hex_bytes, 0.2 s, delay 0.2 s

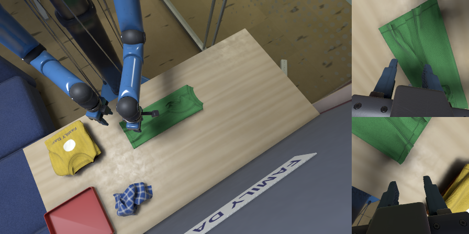R -324 868 258, 9 99 -13, -22 -11 -97, 46. L -172 863 224, -1 100 -2, 8 2 100, 46. Base. Camera 993, 0 96 29, 100 0 0

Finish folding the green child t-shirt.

84179B8837F48029598177F87858887F87E999C82D800800800
